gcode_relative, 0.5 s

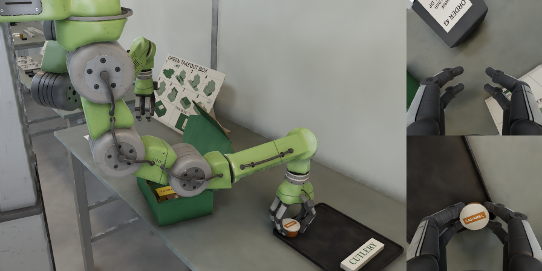R 556 -212 829, 0 0 -100, -99 15 0, 32, tips 19 -24 146, 18 24 146, -18 25 146, -18 -25 146. L 339 456 938, -1 0 -100, 48 88 0, 40, tips 18 28 146, 18 -28 147, -18 -28 146, -18 28 147. Base. Camera -29 -937 1522, 36 83 -42, 92 -39 1

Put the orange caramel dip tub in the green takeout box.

T1 G91 G1 X-36.9 Y16.4 Z74.8 A-0.2 B-0.3 C0.4 S17.6
T2 G91 G1 X0.0 Y0.0 Z0.0 A0.0 B0.0 C0.0 S39.9
